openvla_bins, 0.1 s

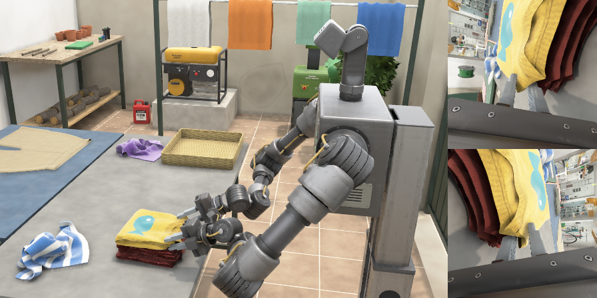R -143 244 1649, -91 37 17, -40 -88 -26, 21. L -168 298 1514, -87 27 42, 40 87 27, 21. Base. Camera 923, 1 -93 -37

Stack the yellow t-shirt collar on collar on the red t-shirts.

130 128 129 128 127 130 49 130 129 126 128 128 129 49 128 128 128
